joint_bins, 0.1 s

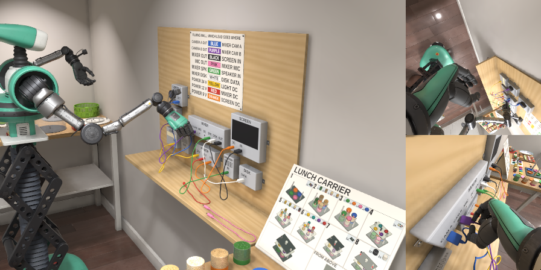R joints 39 22 -2 79 -10 -85 87, 628 -444 212, 50 8 -86, 8 -100 -4, 4, tips 17 31 107, 19 56 109, 6 44 74, -10 40 66, -21 39 59. L joints -21 83 44 120 117 -75 134, 406 253 408, 35 -91 -21, -10 -25 96, 20, tips 15 -29 124, 21 -64 125, 4 -65 125, -12 -65 122, -28 -67 109. Torso joints 389. Base. Camera -285 -2025 737, 51 82 -28, 85 -53 1

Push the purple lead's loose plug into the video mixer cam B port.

128 128 128 128 128 128 128 0 128 131 126 129 125 126 128 128 128 128 128 128 129 128 128 128 128 128 128 128 128 128 54 128 128 128 128 128 128 128 128 128 128 128 128 128 128 128 128 128 128 128
